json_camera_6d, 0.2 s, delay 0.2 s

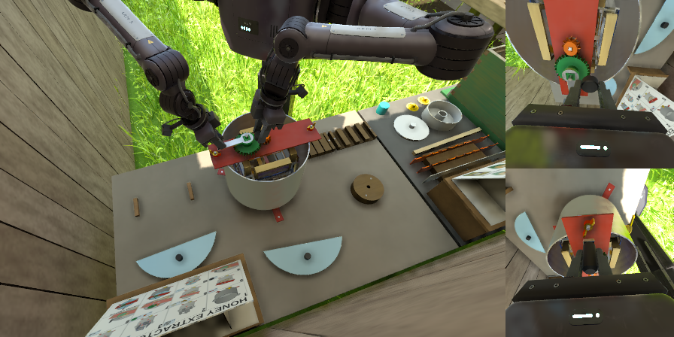R -100 -84 785, 38 37 84, -33 -80 50, 23. L 20 -101 743, -23 58 78, 32 80 -51, 31. Base. Camera 945, -1 -53 -85
{"right": {"position": [-0.100, -0.084, 0.785], "rotation": [-0.861, 0.473, 0.184, -0.331, -0.799, 0.502], "gripper": 0.023}, "left": {"position": [0.020, -0.101, 0.743], "rotation": [0.920, -0.134, 0.369, 0.320, 0.801, -0.506], "gripper": 0.031}, "base": [0.000, 0.000, 0.000]}

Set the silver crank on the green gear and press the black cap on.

{"right": {"position": [-0.102, -0.084, 0.785], "rotation": [-0.861, 0.474, 0.186, -0.332, -0.799, 0.502], "gripper": 0.001}, "left": {"position": [-0.021, -0.121, 0.775], "rotation": [0.916, -0.142, 0.374, 0.329, 0.799, -0.503], "gripper": 0.000}, "base": [0.000, 0.000, 0.000]}
